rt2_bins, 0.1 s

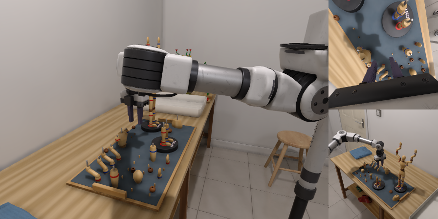R 756 -167 160, 0 -2 -100, -98 20 0, 35. Base. Camera 395 523 486, 30 -89 -34, -94 -33 1

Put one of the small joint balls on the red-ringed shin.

0 146 136 121 128 129 145 174 128 128 128
